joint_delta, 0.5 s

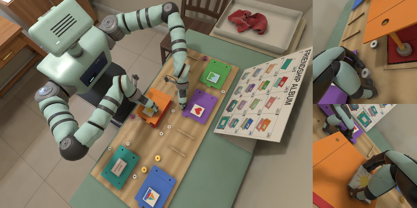R joints 114 46 -78 121 98 -110 136, 507 -15 868, 1 0 -100, 100 1 1, 51, tips 12 10 104, 18 74 106, 3 74 105. L joints 110 62 -98 96 106 -38 15, 619 108 787, 0 0 -100, -62 78 0, 15, tips 14 -20 90, 14 -58 91, 5 -37 62. Torso joints 102. Base. Camera 739 -164 1551, -29 24 -93, 84 53 -13

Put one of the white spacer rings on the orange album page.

R494500497503491502502485t501518497i500493500m500490499 L500500500499500500500501t500501501i500499501m500500499 B500500500
